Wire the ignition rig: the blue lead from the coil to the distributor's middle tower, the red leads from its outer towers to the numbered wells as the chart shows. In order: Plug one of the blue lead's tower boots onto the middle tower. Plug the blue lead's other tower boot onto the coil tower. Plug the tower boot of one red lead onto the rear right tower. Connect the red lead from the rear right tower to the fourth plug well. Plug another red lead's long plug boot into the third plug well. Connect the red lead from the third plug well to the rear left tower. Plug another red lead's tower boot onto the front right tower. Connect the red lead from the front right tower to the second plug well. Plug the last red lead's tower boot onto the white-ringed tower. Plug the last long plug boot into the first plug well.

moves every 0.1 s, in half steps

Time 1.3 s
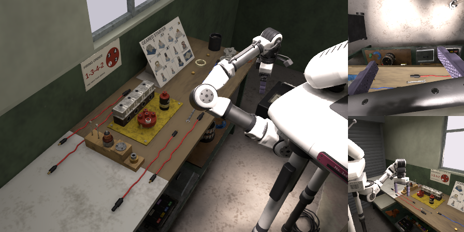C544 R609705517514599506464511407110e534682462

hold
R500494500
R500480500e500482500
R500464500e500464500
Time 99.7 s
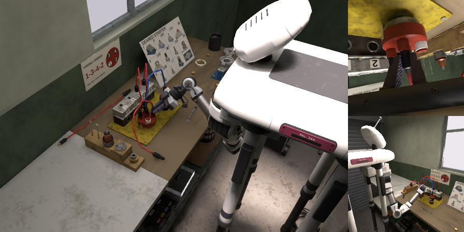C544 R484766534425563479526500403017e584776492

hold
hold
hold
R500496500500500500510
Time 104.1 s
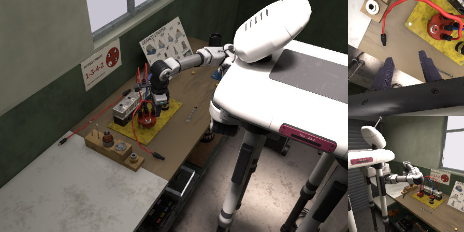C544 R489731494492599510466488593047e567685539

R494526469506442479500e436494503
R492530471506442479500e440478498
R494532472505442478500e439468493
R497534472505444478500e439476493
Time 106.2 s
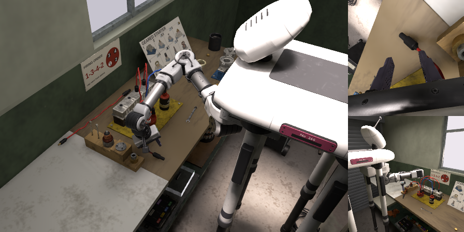C544 R489768476531592524413537469047e521691534

R500506500495490496500
R498510499492482491500
R498514499490474487500
R498516499490468484500
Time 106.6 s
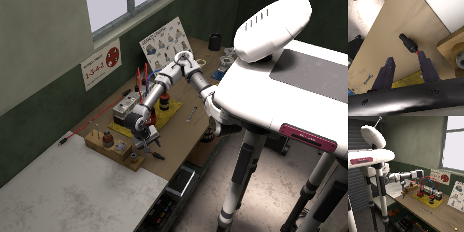C544 R488770476533592523419540457038e520693533

R500518500490466484500
R498518499488466483500
R498518499488466483500
R500518500488466483500e479506488
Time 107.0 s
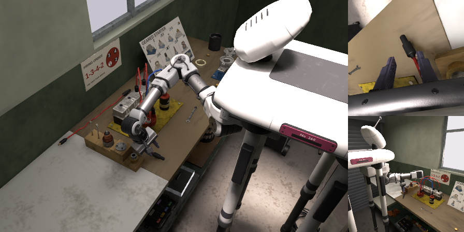C544 R488774475539589524438544435039e516696532

R500518500490466484500e476486489
R500518500488468486500e477486487
R499516502490472487500e480500487
R505524504493480489500
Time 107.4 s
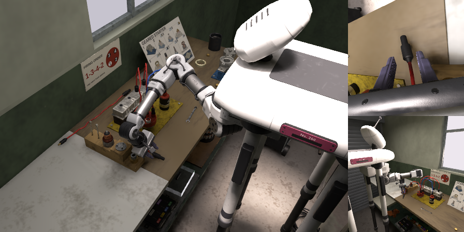C544 R488778476542587527460544420039e512695530

R514532508497488495500
R517536511
R515532510
R511520506500500500500
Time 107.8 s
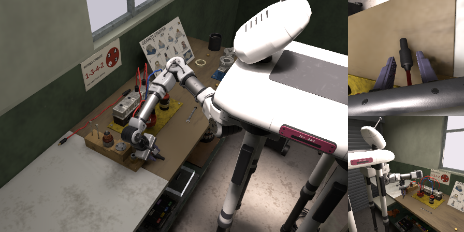C544 R491785478543586528465544417039e513698530

hold
hold
R500500500500500500462
hold
hold
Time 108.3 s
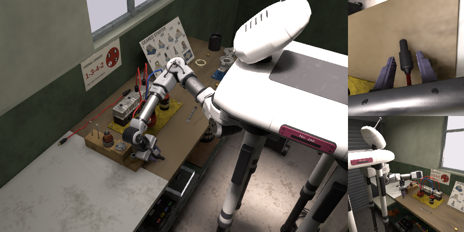C544 R492786478543586528465544417039e513699530

hold
hold
hold
R500496500
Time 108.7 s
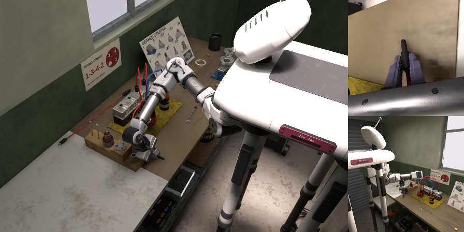C544 R492786478543586528465544417014e513699530

R501476498
R501454498500502500500
R497440508503508502500
R489436517509516505500
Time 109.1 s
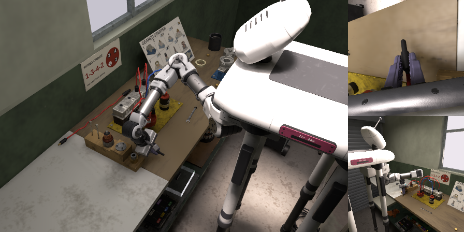C544 R491776479543586527462545419014e515694531

R480438528513524506500
R473442534517532508500
R470448540518534509500
R468454544518534509500
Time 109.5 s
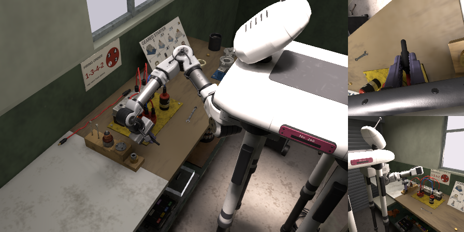C544 R486764486544586528443550435014e519684531

R466462547518534509500
R464468548518534509500
R464474548518534509500
R464476548518534509500
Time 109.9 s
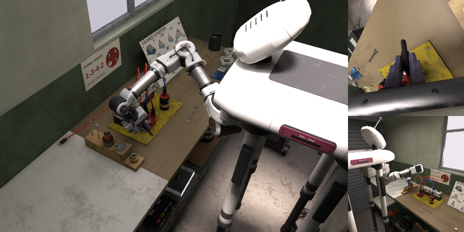C544 R478758496545585527426553459014e520679531

R464480548520534511500
R464484548520534511500
R463486550520534511500
R463488550518534509500
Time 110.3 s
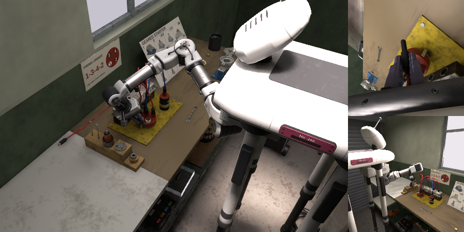C544 R471754506546584528415551486014e520676530

R463490550518532509500
R463490550520532511500
R463492550520534511500
R463492550520534511500
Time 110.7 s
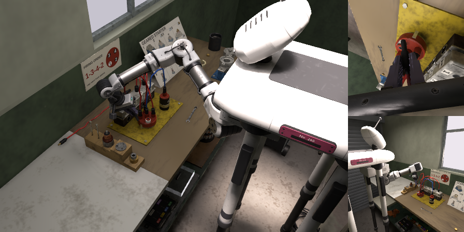C544 R464753515547584528412546511014e517675528

R465494551520532511500
R465492551520532511500
R463492550520534511500
R463492550520534511500
